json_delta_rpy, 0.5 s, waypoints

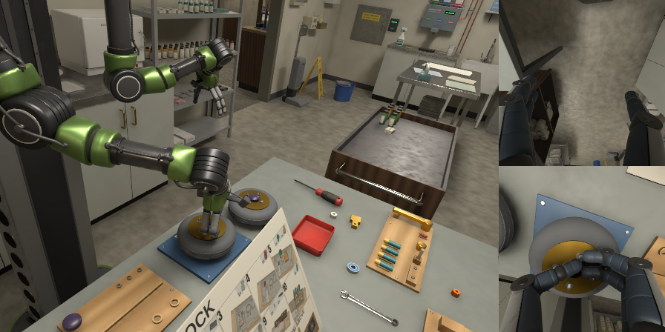R 520 62 76, 2 -1 -100, 30 -95 1, 0, tips 0 -8 129, 12 10 131, -12 6 129. L 166 550 193, 4 13 -99, -98 17 -1, 126, tips 0 75 145, 12 -74 147, -12 -74 147. Base. Camera 837 -486 648, -35 79 -50, 88 46 12

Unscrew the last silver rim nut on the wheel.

{"right": {"position": {"x": 7.0, "y": -2.2, "z": -1.2}, "rotation": {"roll": -1.5, "pitch": -1.8, "yaw": 75.0}, "thumb": {"thumb_x": 0.0, "thumb_y": 4.9, "thumb_z": -2.9}, "index": {"index_x": 0.0, "index_y": -6.0, "index_z": -3.0}, "middle": {"middle_x": 0.0, "middle_y": -1.4, "middle_z": -0.5}}, "left": {"position": {"x": 0.9, "y": 0.0, "z": -0.2}}, "base": {"forward": -0.2, "left": -0.2, "turn_left": 0.0}}
